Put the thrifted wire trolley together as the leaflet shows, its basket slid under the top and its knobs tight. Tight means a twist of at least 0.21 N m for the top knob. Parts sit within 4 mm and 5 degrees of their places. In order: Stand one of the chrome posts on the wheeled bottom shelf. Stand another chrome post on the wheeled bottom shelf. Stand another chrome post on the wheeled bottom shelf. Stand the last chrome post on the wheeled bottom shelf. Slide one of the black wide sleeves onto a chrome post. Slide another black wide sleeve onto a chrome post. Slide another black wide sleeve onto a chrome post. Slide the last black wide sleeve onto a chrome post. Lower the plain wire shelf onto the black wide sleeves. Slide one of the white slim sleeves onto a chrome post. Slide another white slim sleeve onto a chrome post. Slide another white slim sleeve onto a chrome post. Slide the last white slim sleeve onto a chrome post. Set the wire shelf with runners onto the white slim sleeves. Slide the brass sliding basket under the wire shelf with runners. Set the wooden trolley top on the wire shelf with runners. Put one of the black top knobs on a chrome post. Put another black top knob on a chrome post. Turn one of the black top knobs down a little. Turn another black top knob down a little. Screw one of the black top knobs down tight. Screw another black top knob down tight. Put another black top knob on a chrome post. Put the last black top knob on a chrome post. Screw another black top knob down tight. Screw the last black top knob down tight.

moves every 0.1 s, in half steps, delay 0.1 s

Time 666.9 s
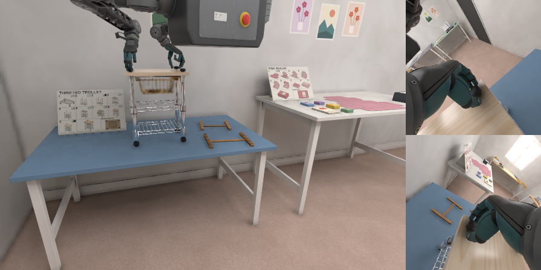C519 R457522625500600501597500526034t514522624i524572626m505570625r490542557e516454594 L405522561500600500478500598036t516480624i525429626m507430625r490458557e387450504

R502500499499380498500t501500500m501501500r500498506 L499500498499380498500
R502500499499380498500r500499505e584456528 L497500499499380498500r500501504e461508427
R501500497497380499500 L499498498499380498500r500500503
R499500498498380501500r500500502e595466520 L499498498501380497500e459498402
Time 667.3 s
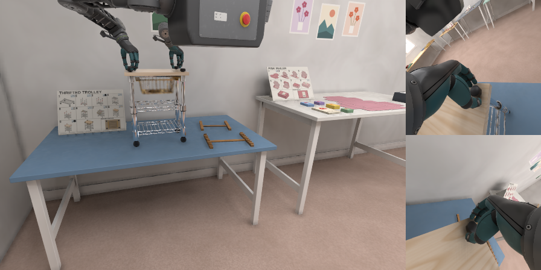C519 R457522625500600501547499588038t515521624i524573625m507573625r490540564e530446600 L404522561500600500414500551038t515480624i524427626m507427625r490460564e380453494

R502502499500380500500r500500501 L499500498501378497500
R502500499500380500500e603488513 L500500500501378497500e474488392
R500502500497380499500 L500500500499378498500
R499500503497390499500e583502502 L500500500501390497500e487476412
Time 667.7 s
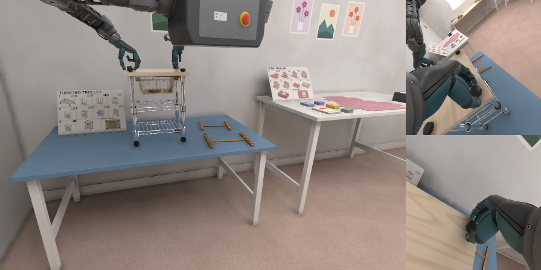C519 R457522625501600501466500594037t515521624i524573625m507573625r490540566e549441603 L404522561500600500405500470038t515480624i524427626m507427625r490459566e373452474

R501500502498406501500e557494498 L500500500502406499500
R500500500498420501500 L500500500502418499500
R499500503498428501500 L502500499500426500500e506454472
R499502503497434499500 L502500499500434500500
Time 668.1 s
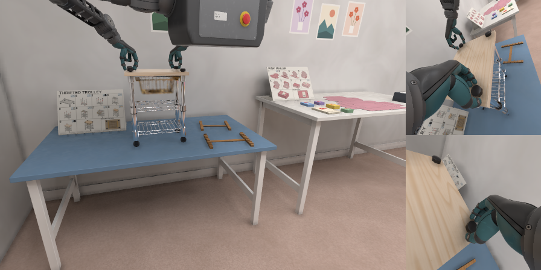C519 R457522625500600501416500554037t515521624i524573625m507573625r490540566e562440603 L404523561500600500442500419038t515480624i524427626m507427625r490459566e372446461

R499500503500438500500 L502498499500438500500e507466493
R498500501500440500500e514548507 L502500499499440498500e501494487
R501500502500440500500e514572507 L502502499499440498500e496518491
R504502502499434498500 L500502500499434498500e493538493
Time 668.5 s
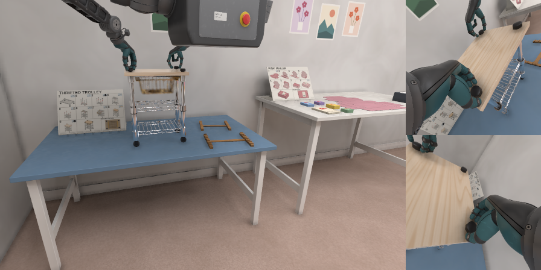C519 R457522625500600501401500515037t515521624i524573625m507573625r490540566e565445604 L405522561500600500480500402038t515480624i524427626m507427625r490459566e373440458

R503500501500426500500 L498500501500426500500e492548503
R500498500498420501500 L498498501500420500500e493554514
R500500500498410501500 L498498501500410500500
R498500501500398500500 L498500501500398500500
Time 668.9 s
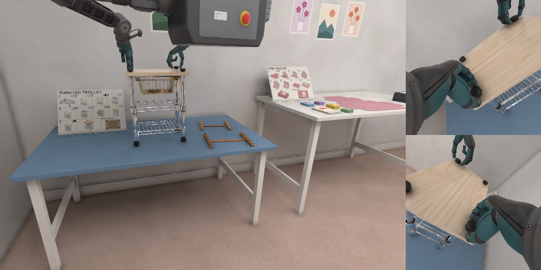C519 R457522625500600500406500465037t515521624i524573625m507573625r490540566e563457605 L405522561501600499531499405038t515480624i524427626m507427625r490459566e371448458

R498500501500388500500 L499500503500388500500
R498498501500382500500 L501500502500382500500
R500500500499378498500 L502502499497380499500e529500615
R499500498501378497500e346498454 L502502499497380499500e537496613
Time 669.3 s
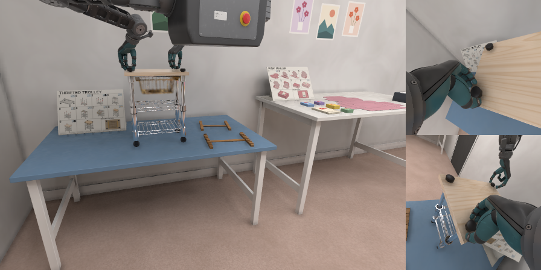C519 R457522625499600500457499410037t515521624i524573625m507573625r490540566e543464604 L404522561501600501588499453038t515480624i524427626m507427625r490459566e373452474

R499500498501392497500 L500500500497380499500e539496601
R498496501502412499500 L504500499496380498500e545476593
R501498502503444498500 L504502499496392498500e548454579
L503500501496410501500e543452560
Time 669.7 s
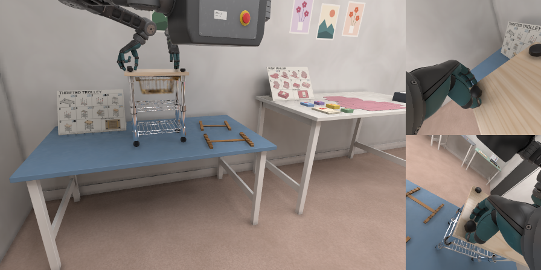C519 R457522625499600499524499403037t515521624i524573625m507573625r490540566e517463595 L404523561501600501594499533038t515480624i524427626m507427625r490459566e380450494

R502496503503494498500 L501496502498444501500e528464534
L501498502498476501500
L499502498500494500500
hold
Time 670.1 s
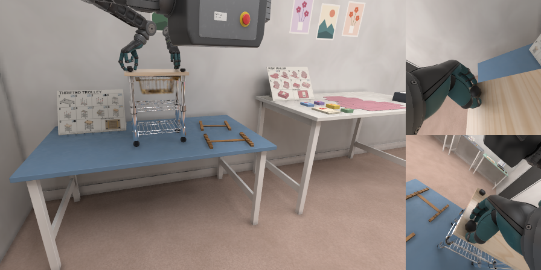C519 R457522625499600500530500404037t515521624i524573625m507573625r490540566e513463593 L404522561500600500578500562038t515480624i524427626m507427625r490459566e386444502

hold
R498500501500502500500t500504500i500496500m500495500 L501500502499504498500t500495500i500506500m500505500
R500502500500504500500 L500500500
R500502500500504500500t500504500i500496500m500495500 L500500500500506500500t500495500i500506500m500505500
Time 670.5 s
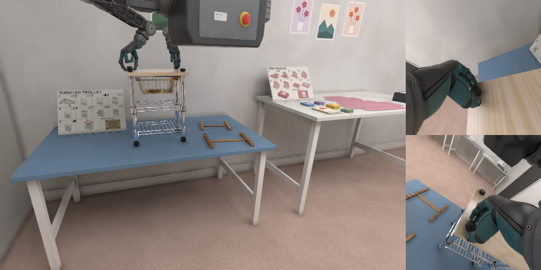C519 R457522625500600500529500404033t515523624i524571625m507571625r490540566e513463592 L405522561501600500579499562033t515477625i524430626m507429625r490459566e386444502

R500500500502506499500t500504500i500496500m500495500 L500500500501508502500t500495500i500507500m500505500
R500500500500518500500i500496500m500495500 L500500500500516500500t500495500i500506500m500505500
R500500500500534500500t500503500i500496500m500495500 L500500500500532500500t500500499i500502500m500505500
R501502502500566500500t500502500i500499500m500499500 L498500501501566502500t500495499i499504499m499502499e486480471
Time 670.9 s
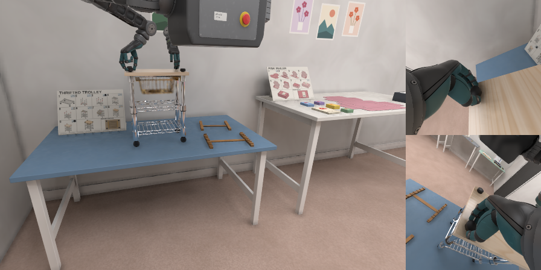C519 R457522625500600500520500402026t515526624i524567625m507566626r490540566e515463594 L404522561501600500583499555025t515474625i524435626m507435626r490459566e386443501

R501502502503598501500t501508498i499497499m499496498r500501499 L498500501503598501500t501488497i499507498m499504498r500500498
R504500502501618502500t502515496i499494498m499494497r500500497e650496551 L500500500503616501500t501485497i499508498m500504498r500500497e471470431
R502500499501622502500t503516496i498492498m499492497 L500498500501620502500t501484496i499508497m500505498
R500498500499622503500t503516496i499491498m500491497r500500497e641484524 L498498501501622502500t501483495i499509497m500506497r500500497e464486404
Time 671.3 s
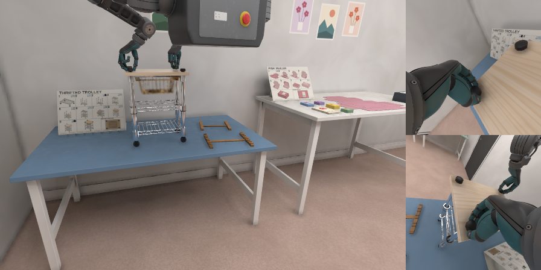C519 R457522625501600501456501410023t514528624i524566625m506565625r490540564e536464602 L404523561501600500600499491023t516473624i524436626m506435625r490459564e382439492

R500498500499620503500r500500497 L498498501501618502500t501482495i498510497m500507497r500500497
R499498498499608503500e596462503 L497496499503606501500e468524394
R499498498501594502500r500500497 L497496499503592501500r500499497
R499500498501584502500e543442496 L496496501503584501500t500483495
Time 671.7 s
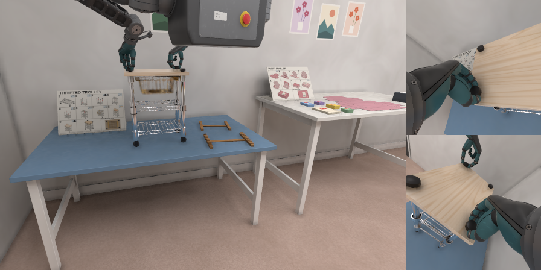C519 R457522625501600500406501467022t514528624i524565625m506564625r490540560e560459605 L405523561501600500565499424022t516473624i524435626m506435625r490459560e375439473

R497500499501576502500t503517495r500501497 L497496502503576501500
R497498499501568502500 L497496502502568499500r500499497
R497498499501566502500e496440493 L497496502500562500500e500492471
R497498499501564502500t504517495i498493498m500493497r500501499 L497496502500562500500
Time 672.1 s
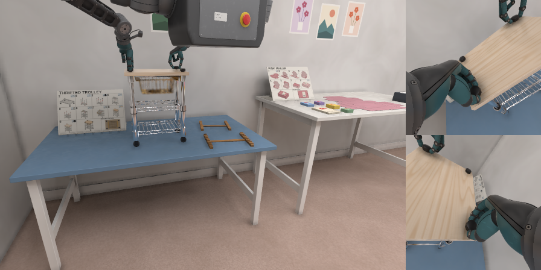C519 R457522625501600500401501517022t514527624i524565625m506564625r490541557e566449604 L405523561501600500519500402022t515473624i524435626m506435625r490458557e372442460

R497498499503562501500e481452493 L498496501500560500500
R497498499503560501500 L497496499503560501500
R496498501503560501500r500501499 L497496502503558501500
R496496501501560502500 L497496502501560502500
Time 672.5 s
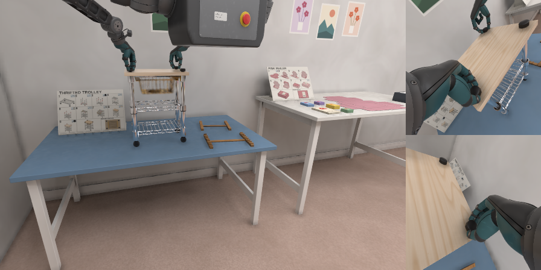C519 R457522625500600500417500556022t514528624i524565625m506564625r490542557e563440603 L405523561500600500478500402022t515473624i524435626m506435625r490458556e373440458

R494496502501562502500e464494500 L497496502500564500500
R494496502502566499500 L497496502500566500500
R496496501502568499500 L498496501502568499500
R496496501502578499500e435496496 L498496501503578501500
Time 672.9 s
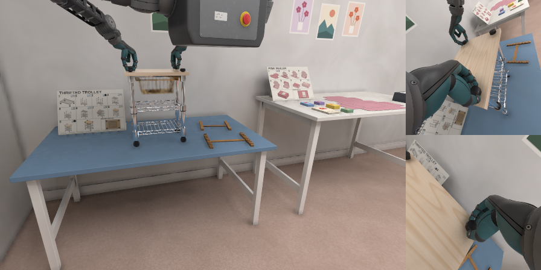C519 R457522625500600500449500586022t514527624i523565625m506564625r490543556e557439603 L405523561500600499439500420022t515473624i524435626m506435625r490458556e372445460

R495496503503594501500 L498496501503594501500
R494496502502608499500e402504486 L498496501501608502500e508522584
R495496503502616499500 L498496501500618500500
R495496503502620499500e398524477 L501496502500622500500e523510607
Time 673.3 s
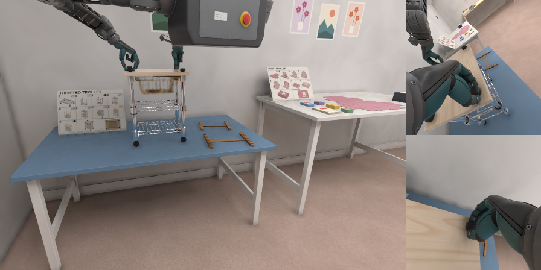C519 R457523625500600499512501599022t514528624i523565625m506564625r490543556e543440602 L405523561500600501404500474022t515472624i524435626m506435625r490458556e372452470

R497496502502622499500 L501498502500622500500
R497496502502622499500 L500498500499622503500e541496605
R497496502502622499500t506517495 L502498499499624503500
R497496502502614499500 L502498499499624503500
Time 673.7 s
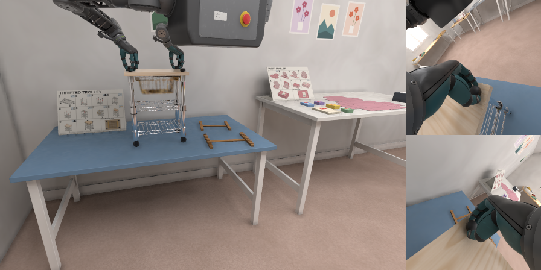C519 R457523625499600500581501558022t514528624i523565625m506564625r490543556e525447598 L404523561501600501415500553022t515472624i524435626m506435625r490458556e378453490

R497496502502600499500e441540470 L502498499499624503500e539492565
R498496501502574499500 L502498499501616504500
R499496503502540499500 L502498499501602504500e524476532
R499496503 L502498499499574503500
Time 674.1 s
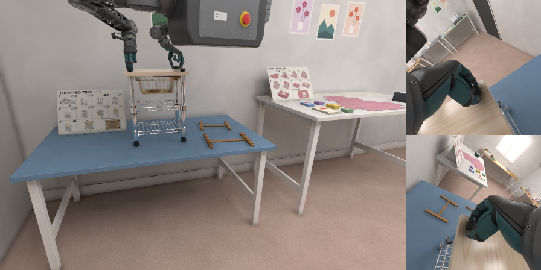C519 R457523625500600500600500501022t516528624i524566625m506564625r490543556e513455593 L404523561501600501480499598022t515473624i524436626m506435625r490458556e385452502

L502498499498540504500t499483495i499510497r500499500
Rt503516495i499491497
hold
L500498500498502501500
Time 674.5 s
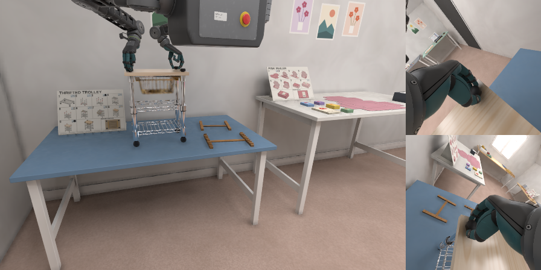C519 R457523625500600500600500499022t516528624i524566625m506564625r490543556e512456592 L404523561501600501505499600022t515473624i524436626m506435625r490457556e387449505

R499496503500500500500
hold
Rt502513497i499493498m500494498 Lt499486496i498508497m500505498
R499496503500498500500t501505499i499497499m500498499 L502498499500498500500t500495499i499503499m500502499
R499496503500496500500t500499500i500501500m500501500 L502498499500494500500t500501500i500499500m500499500
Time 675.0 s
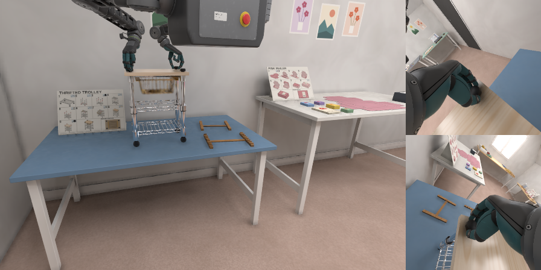C519 R457523625500600500600500498022t516528624i524566625m506564625r490543556e512456592 L404523561501600500506500600023t515473624i524436626m507435625r490457556e387450505

R499496503500492500500t500497500i500503500m500503500 L500498500500480500500t500503500i500497500m500497500
R499496503500482500500t500495500i500505500m500505500 L500498500498464501500t500504500i500495500m500495500
R499496503500448500500t500494500i500505500m500507500r500498504 L500500500499432498500t500506500i500490500m500493500r500502504e489510488
R498498501500410500500t500496500i500503500m500506500r500499505 L500500500499402498500t500504500i500493500r500503506
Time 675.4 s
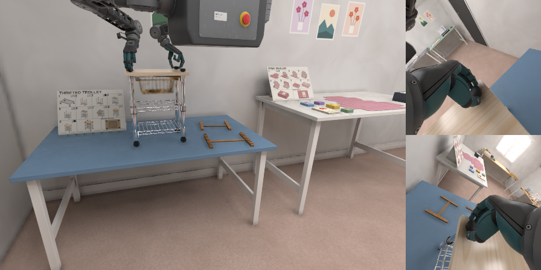C519 R457522625500600500600500508031t515524624i524570625m506569625r490543556e513455593 L405523561500600500488500599031t515477624i524432626m507431625r490457556e387451504

R500500500500386500500m500503500r500499506e562446528 L497500499499382498500t500502500i500497500r500503507
R502500499500380500500r500499506 L497498499497378499500r500501505
R503500501500380500500m500499500r500499505 L497498499499378498500t500499500r500500504e459502424
R502500499499380498500e586464524 L497498499499378498500
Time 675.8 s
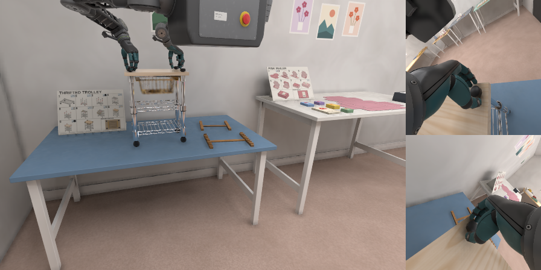C519 R457522625500600500566500575037t515521624i524572625m506573625r490541563e524446598 L404523561500600500421500561038t515480624i524427626m507427625r490460564e381453496

R499500498499380498500 L497498499499378498500
R499500498500380500500r500500501e600474517 L497500499499378498500
R501502502500380500500 L500500500501380497500
R502500499498382501500e599494508 L502500499501382497500e481480400
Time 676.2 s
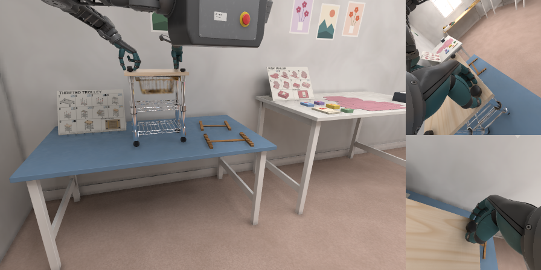C519 R457522625500600501488499599036t515521624i524572625m506572625r490540566e543440602 L404523561500600499402500483037t515479624i524427626m507427625r490460566e374453478

R501500502497396499500 L499500498501394497500
R501500502498410501500e558494500 L500498500500408500500e499462441
R499502503498420501500 L500500500500420500500e503454462
R499500503498428501500 L501498502500428500500
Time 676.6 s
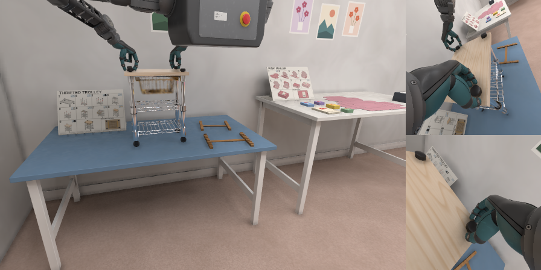C519 R457522625500600501427500568036t515521624i524572625m506572625r490540566e559439603 L404523561500600499436500423037t515479624i524427626m507427625r490460566e372448461

R499500503497436499500 L500500500500436500500
R501500502499440498500 L502500499500440500500e503482486
R500500500500442500500e517542508 L502500499499440498500e498510487
R500502500500438500500e521572510 L502502499499438498500e494532487
